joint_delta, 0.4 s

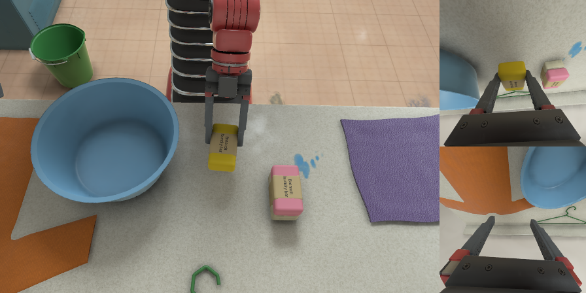R joints 57 22 -35 15 -30 -35 -4, 743 -315 1137, 49 -7 -87, 14 99 0, 80. L joints 11 10 -26 22 -44 -28 -11, 710 60 949, 56 -4 -83, 8 100 1, 52. Torso joints 776. Camera 1034 46 1497, -49 1 -87, -1 100 2

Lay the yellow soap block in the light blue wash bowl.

L458522498521471460484490
